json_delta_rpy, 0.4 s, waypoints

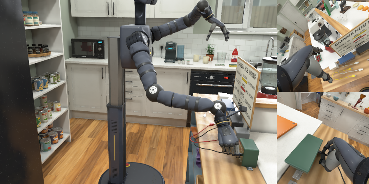R 583 -613 33, 34 1 -94, 2 -100 0, 0, tips 17 37 106, 19 56 108, 6 46 62, -10 43 56, -22 42 51. L 535 7 478, 0 0 -100, -100 0 0, 96, tips 15 12 123, 21 -106 124, 4 -106 125, -13 -107 122, -28 -104 102. Base. Camera 311 -1582 607, -16 94 -30, 99 17 1

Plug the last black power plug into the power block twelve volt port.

{"right": {"position": {"x": -2.5, "y": 3.6, "z": 4.9}, "rotation": {"roll": -0.1, "pitch": -0.7, "yaw": 0.5}, "thumb": {"thumb_x": 4.8, "thumb_y": 22.7, "thumb_z": -16.5}, "index": {"index_x": 5.6, "index_y": -22.5, "index_z": -18.8}, "middle": {"middle_x": 0.0, "middle_y": 0.0, "middle_z": 0.1}, "ring": {"ring_x": -0.5, "ring_y": -0.2, "ring_z": -0.7}, "little": {"little_x": 0.4, "little_y": -0.1, "little_z": 0.0}}, "left": {"position": {"x": 1.9, "y": 1.9, "z": -1.1}, "rotation": {"roll": -0.1, "pitch": 0.1, "yaw": 0.0}}, "base": {"forward": 0.1, "left": 0.0, "turn_left": 0.1}}
